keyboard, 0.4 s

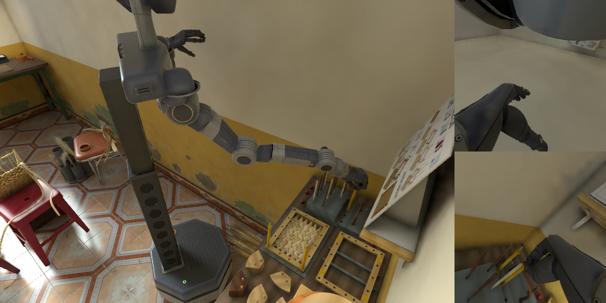R 498 811 767, 25 97 1, 97 -25 6, 0, tips 17 45 122, 16 62 127, 5 51 123, -10 40 66, -21 39 60. L -163 379 1323, 85 45 29, -53 73 42, 96, tips 15 12 123, 21 -106 124, 4 -106 125, -13 -107 122, -28 -104 102. Base. Camera 980, -3 62 79, 100 5 0

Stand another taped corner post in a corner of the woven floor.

R> a6 r30 s8
